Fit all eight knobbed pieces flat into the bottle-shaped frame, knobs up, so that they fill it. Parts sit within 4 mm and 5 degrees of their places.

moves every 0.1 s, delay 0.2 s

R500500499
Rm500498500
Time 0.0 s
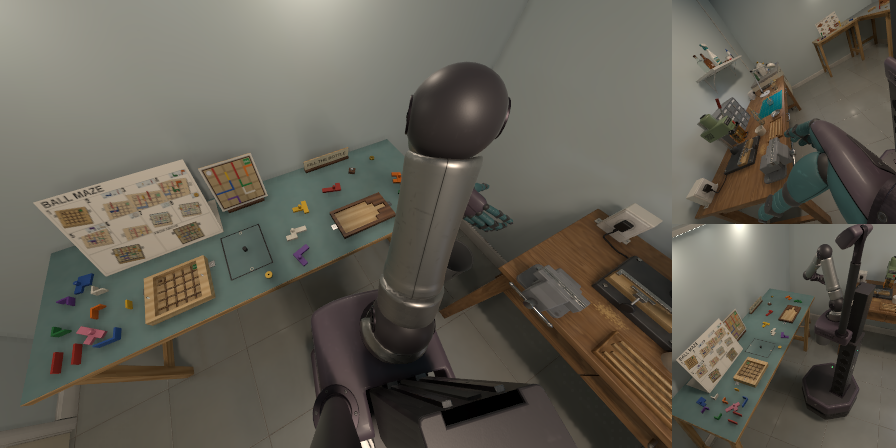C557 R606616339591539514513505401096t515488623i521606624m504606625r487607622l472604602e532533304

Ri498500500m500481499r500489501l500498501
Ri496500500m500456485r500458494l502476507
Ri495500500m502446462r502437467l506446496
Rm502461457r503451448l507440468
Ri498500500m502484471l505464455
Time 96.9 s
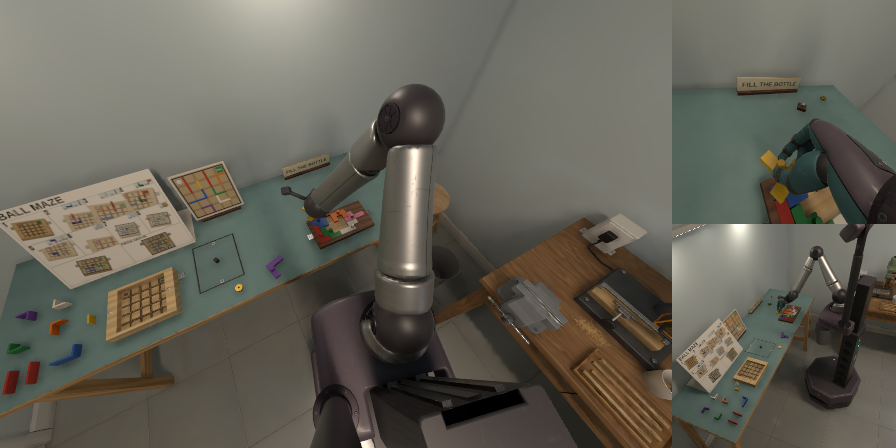C557 R476671376468594511532500595001t515536624i516559626m507545565r490542558l478541553e528548325

R538521494499523500500
R525526496499514500500t502507499
R512526498r500500501
R503518499t501507498i501493498
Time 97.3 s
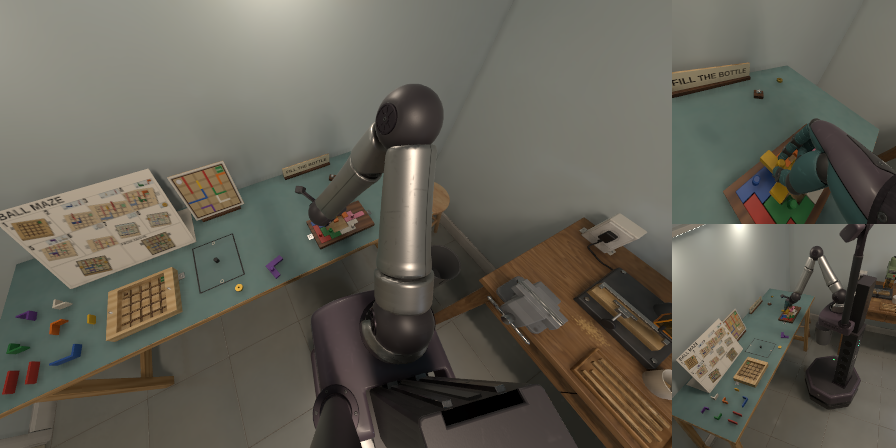C557 R491674373474594521563500578001t515536624i516559626m507545565r490542557l478541552e527549326

Rm500499501
hold
hold
R500501499501498498500
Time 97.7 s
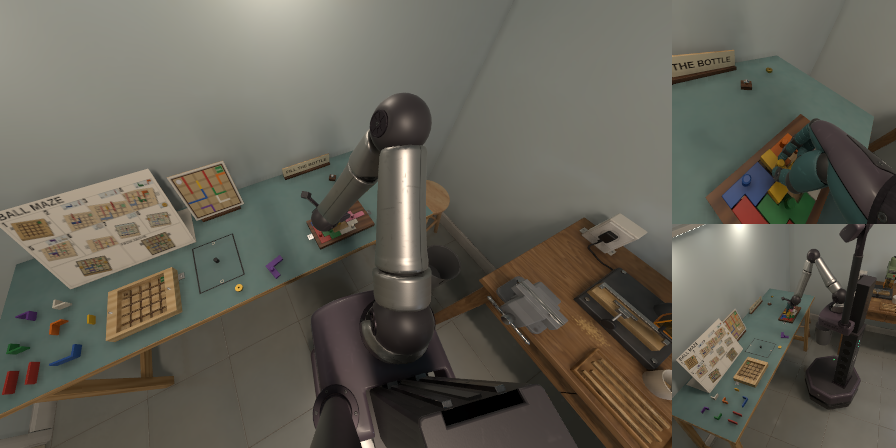C557 R494681373476595522567500574001t516536625i516559626m507545565r490542558l478541552e526554330

R500502499501496496500
R500503499501496497500
R501504499500497498500
R501505499
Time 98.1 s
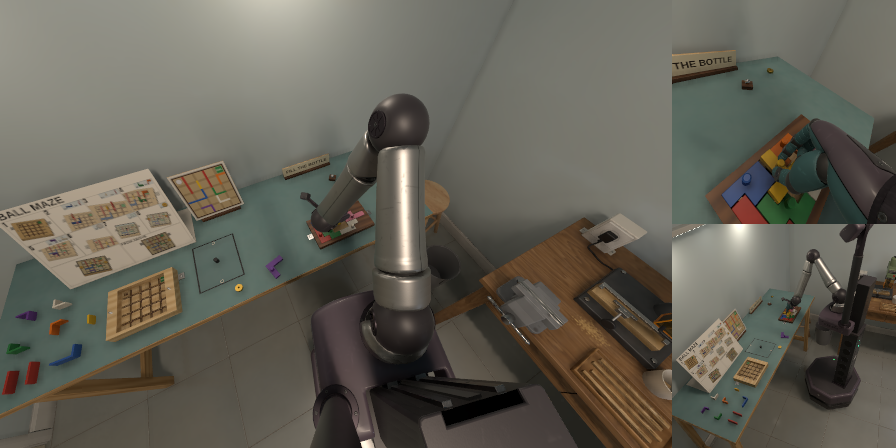C557 R494682373477595522566499575001t516536625i516559626m507544566r490542558l478541552e525554331

R501506500
hold
hold
hold
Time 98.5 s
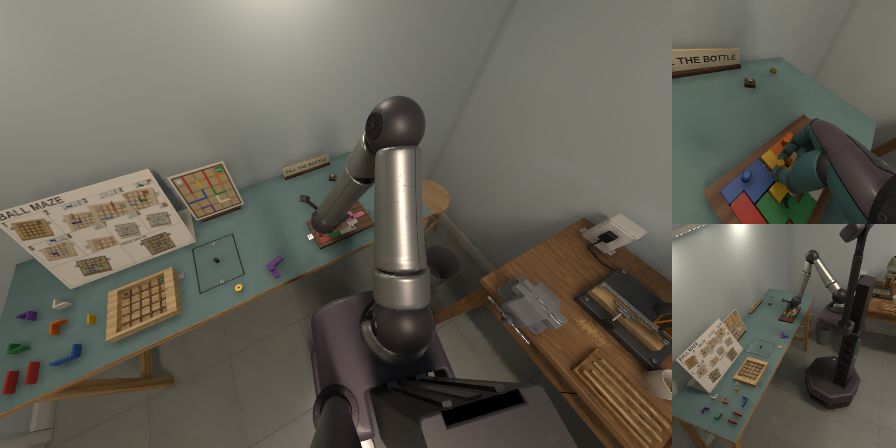C557 R494684373478595521564497577001t516536625i516559626m507544566r490542558l478541552e525556332

hold
R501501498506499502500t500507498i501492497m500500499
R501502497511497503500i501491497
R500503497511497503500
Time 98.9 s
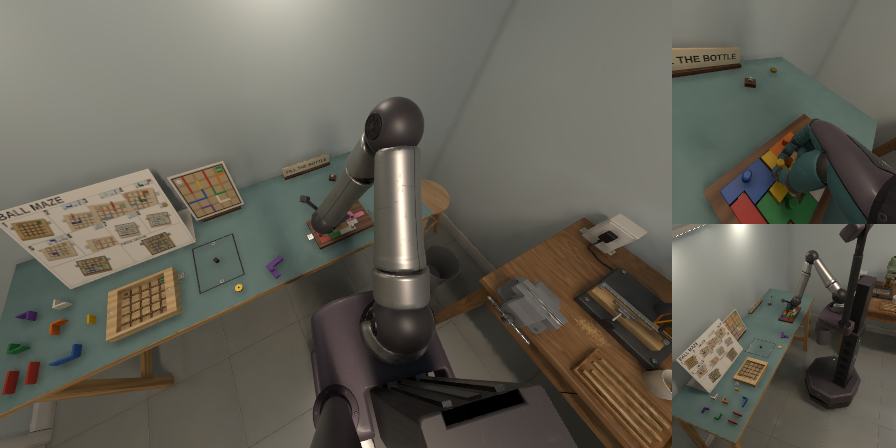C557 R494684373478595521564497577001t516536625i516559626m507544566r490542558l478541552e525556332

Rt500508498r500500499
R500502499
Rt500506498i501494498
R501502499t500502499i500498499r500500501
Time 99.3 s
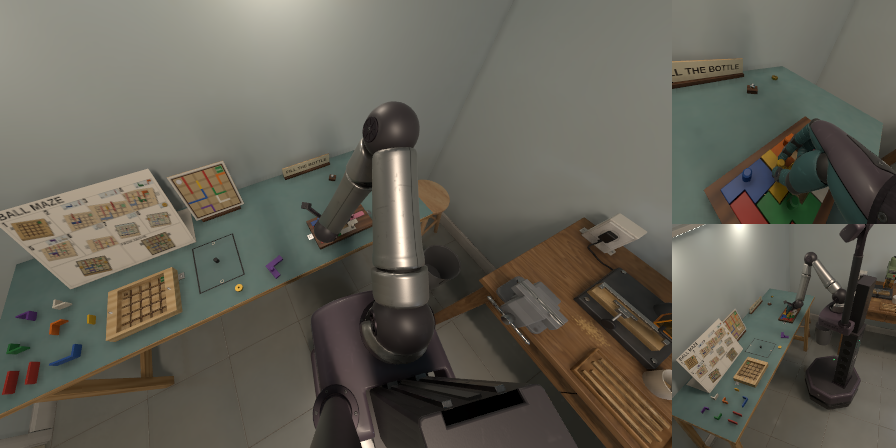C557 R494685373475592530562491578001t516536625i516559626m507544565r490542558l478541552e524560335

Rt500499500i500501500
Rt500496500i500503500
Rt500494500i500504500
Rt499492500i499504499m500500502r500500502l501499502
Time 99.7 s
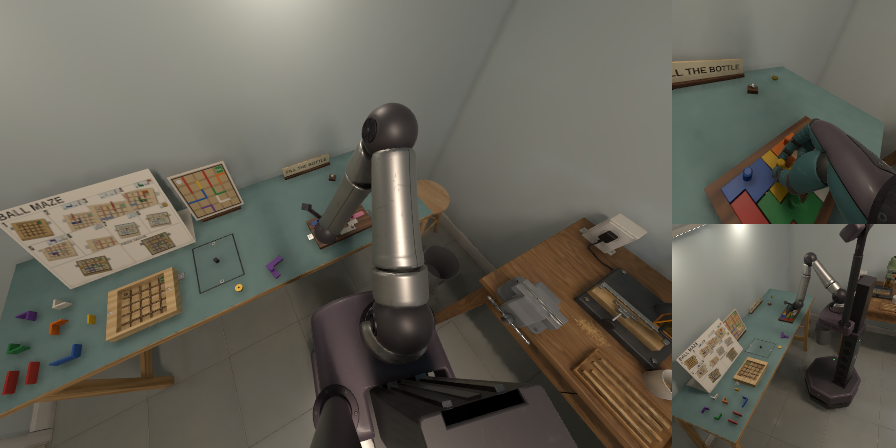C557 R494686373475592531562491578002t516535624i515561626m507544565r490542558l478541552e524561336

Ri499502500r500501503l501498503
Rt499492501m500500507r500498506l501499505
Rr500498504
Ri500499500m499500505r500498503l500500503
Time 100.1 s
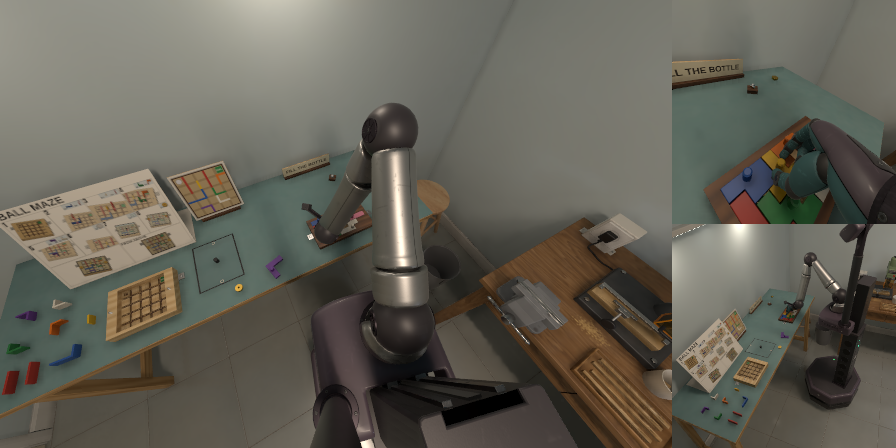C557 R494686373475592531562491578008t516531624i515565625m507544566r490542560l479540554e524561336

Rr500500502
Rt498496501m500500502l500500502
R500500500r500500501
Rm500500501
R500499500t499495501i500502500
R500489499e505491494
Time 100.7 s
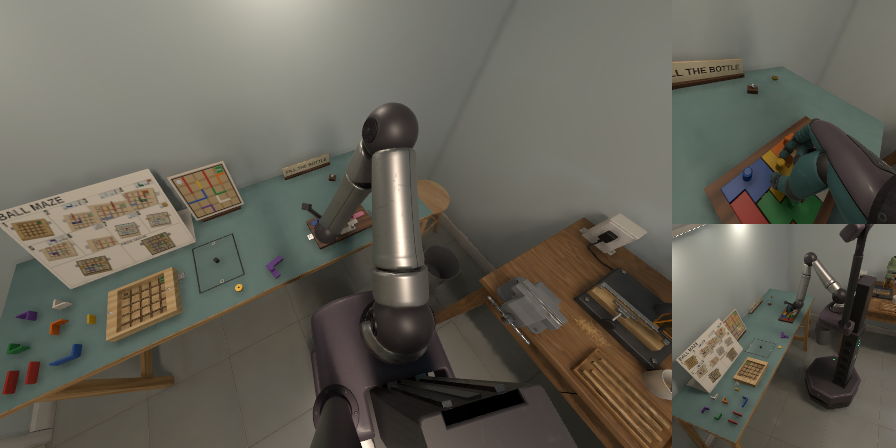C557 R494685373475592531562491578012t515527624i515565626m507543574r490540566l479539560e524560336

R498477498500497500500
R491465495499488500500t500501500
R482462491499478500500t501503499
R473469487499470499500t501503499
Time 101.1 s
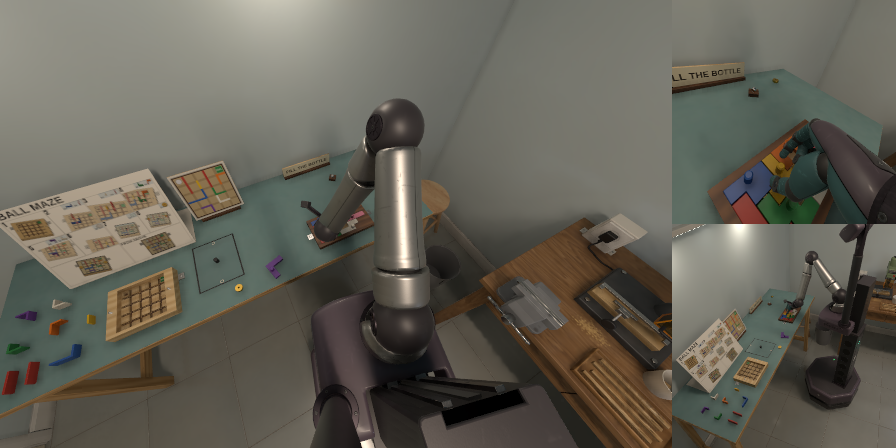C557 R493681373474592530560491579017t514523625i515566626m506544574r490540566l479539560e526558333

R468480485499467499500
R466490485498466499500
R467495485498466499500
R469498485498466499500
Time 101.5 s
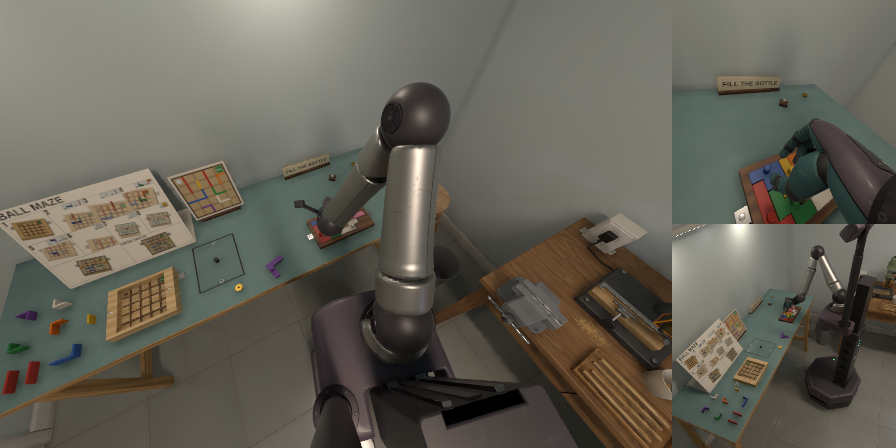C557 R484671368467593518529492595013t515526624i515566626m506544574r490540566l479539560e529547324

R471499485499466499500
R472499484499465499500
R473499482499465499500
R475499482499466499500
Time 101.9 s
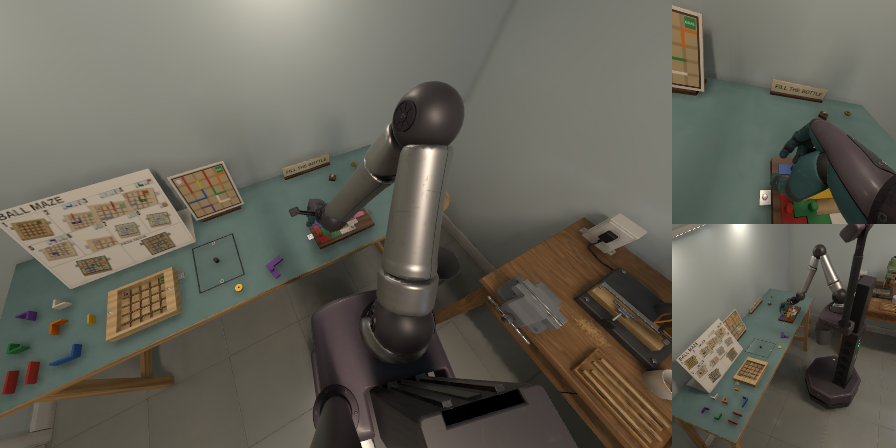C557 R472671363465593502488494599013t515526624i515566626m506544574r490540566l479539560e533546323

R476500480499466499500
R477499480499466499500
R477499478499466499500
R478499477500466499500
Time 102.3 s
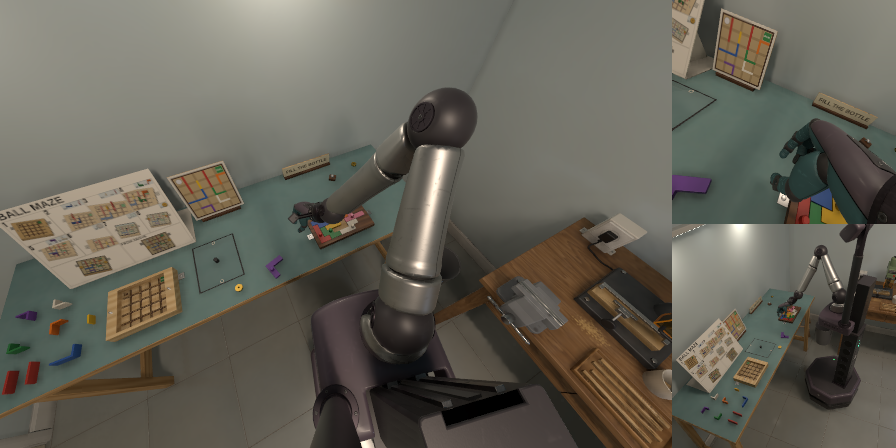C557 R463671355469594486449496586013t515526624i515566626m506544574r490540566l479539560e541550326

R479499475500466499500
R480499473500466499500
R480500471500466499500
R479501469501466499500
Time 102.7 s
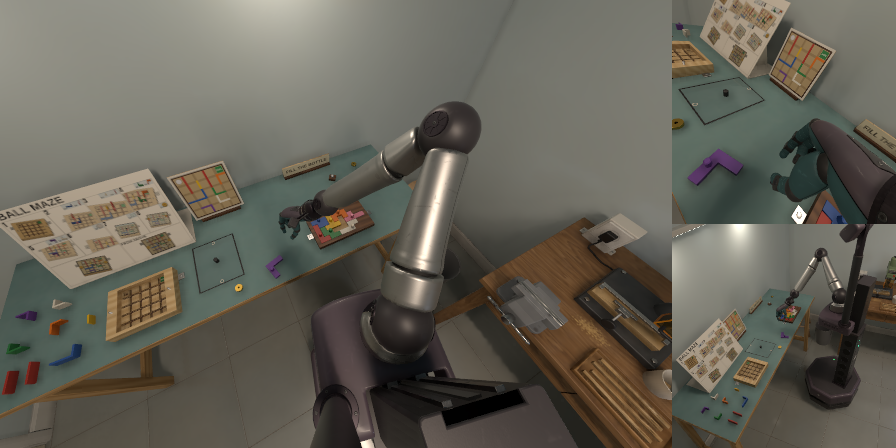C557 R456671348478595476422497562013t515526624i515566626m506544574r490540566l479539560e548558331

R478503468501466499500
R476507466501467499500e481529521
R475511466501469499500
R478515471501474499500
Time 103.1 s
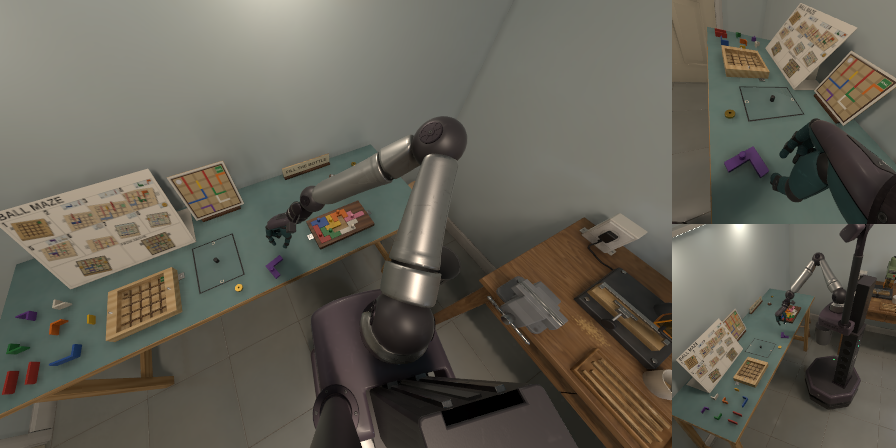C557 R450671338491595471403498525013t515526624i515566626m506544574r490540566l479539560e550568338

R483515478500481499500
R490511487500489499500
R496505493
hold
